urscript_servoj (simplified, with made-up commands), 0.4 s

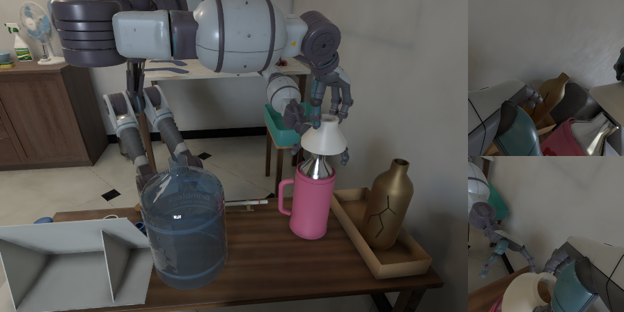R joints 123 11 -93 77 107 -53 -29, 757 239 402, 0 0 -100, 2 100 0, 55, tips 22 19 153, 30 95 155, 6 94 154. L joints 26 61 -23 110 -36 -14 168, 688 330 218, 55 -77 -33, -81 -58 0, 119, tips 22 27 144, 30 -143 145, 6 -144 147. Torso joints 334. Camera 1177 -389 696, -70 51 -50, 60 80 -2
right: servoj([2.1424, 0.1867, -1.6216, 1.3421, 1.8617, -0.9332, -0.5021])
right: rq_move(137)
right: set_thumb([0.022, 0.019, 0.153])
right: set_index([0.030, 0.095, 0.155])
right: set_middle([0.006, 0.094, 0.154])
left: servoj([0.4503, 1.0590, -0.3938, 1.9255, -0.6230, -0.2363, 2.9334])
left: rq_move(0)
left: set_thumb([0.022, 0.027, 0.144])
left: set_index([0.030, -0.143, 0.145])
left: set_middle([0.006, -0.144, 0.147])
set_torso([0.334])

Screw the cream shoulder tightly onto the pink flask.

right: servoj([2.1365, 0.1929, -1.6249, 1.3493, 1.8579, -0.9276, -0.5030])
right: rq_move(169)
right: set_thumb([0.024, 0.055, 0.145])
right: set_index([0.029, 0.071, 0.149])
right: set_middle([0.007, 0.082, 0.150])
left: servoj([0.5163, 1.0036, -0.4451, 1.9058, -0.5242, -0.2565, 2.7985])
left: set_thumb([0.022, 0.022, 0.147])
left: set_index([0.030, -0.138, 0.149])
left: set_middle([0.006, -0.138, 0.150])
